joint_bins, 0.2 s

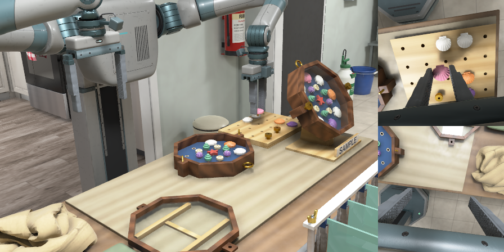R joints 112 69 -93 122 -74 101 -126, 463 -379 266, 0 0 -100, 0 -100 0, 128. L joints 109 45 -122 121 -88 67 73, 512 235 90, 0 0 -100, -1 100 0, 37. Torso joints 653. Base. Camera 1359 -962 566, -66 66 -34, 72 69 -5

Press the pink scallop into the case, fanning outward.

128 128 128 128 128 128 128 255 127 107 135 114 138 129 133 54 128 128 128 128
